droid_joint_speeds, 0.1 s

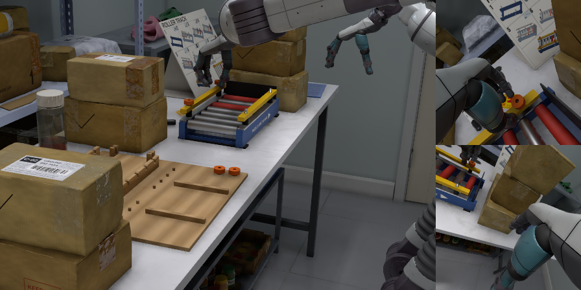R joints -19 22 52 138 44 -81 5, 305 -560 168, 0 0 -100, 94 -34 0, 119, tips 21 -14 152, 30 130 154, 6 130 155. L joints 87 -12 -92 63 36 -67 70, 715 -393 114, 0 -1 -100, -96 27 -1, 33, tips 20 -32 153, 33 -85 154, 9 -85 154. Torso joints 514. Base. Camera 147 1512 617, 26 -90 -34, -96 -29 3

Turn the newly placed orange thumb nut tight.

[0.01, 0.01, -0.02, 0.02, -0.03, -0.02, 0.02, 0.00, 0.000, 0.000, 0.000, 0.000, 0.000, 0.000, 0.000, 0.000, 0.000, 0.00, 0.02, 0.01, 0.02, 0.00, 0.01, 0.00, 0.73, 0.000, 0.000, 0.000, 0.000, 0.000, 0.000, 0.000, 0.000, 0.000, 0.000, 0.001, -0.003, 0.00]
